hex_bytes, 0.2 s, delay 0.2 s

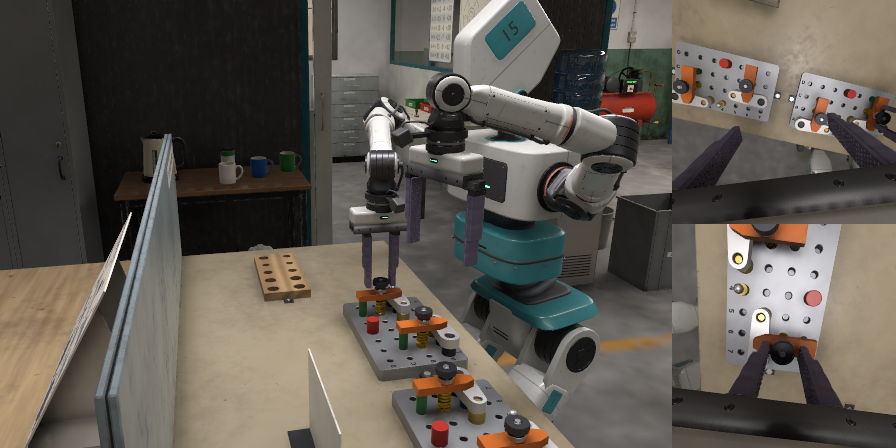R 95 521 1236, 0 100 -1, -98 0 -20, 43. L 177 350 981, 0 100 0, -57 0 83, 128. Base. Camera 1476, 0 30 95, 100 0 0

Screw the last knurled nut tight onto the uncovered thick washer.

8008008008057FE366AA8800800800800800800000800800800
